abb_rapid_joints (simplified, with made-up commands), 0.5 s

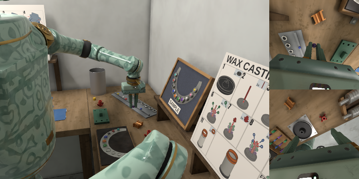R joints 61 59 -58 103 112 -116 81, 456 -341 962, 0 0 -100, -8 -100 0, 110. L joints 51 65 -60 102 101 -99 -13, 427 379 894, 0 0 -100, -97 -23 0, 15. Torso joints 366. Base. Camera 417 -593 1394, 1 92 -39, 100 -1 1
T_ROB_R: MoveAbsJ [60.7,59.3,-58.1,103.1,112.4,-116.3,81.4], v10, fine, tool0;
T_ROB_R: g_MoveTo 110.0;
T_ROB_L: MoveAbsJ [51.4,65.2,-60.5,102.4,101.3,-99.2,-12.6], v10, fine, tool0;
T_ROB_L: g_MoveTo 15.0;
Set_torso [366.3];
Set_base [0.0,0.0,0.0];

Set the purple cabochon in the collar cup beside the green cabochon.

T_ROB_L: MoveAbsJ [53.7,55.8,-67.4,116.9,98.7,-106.8,14.0], v300, fine, tool0;
T_ROB_L: g_MoveTo 13.2;
Set_base [0.1,0.1,0.0];
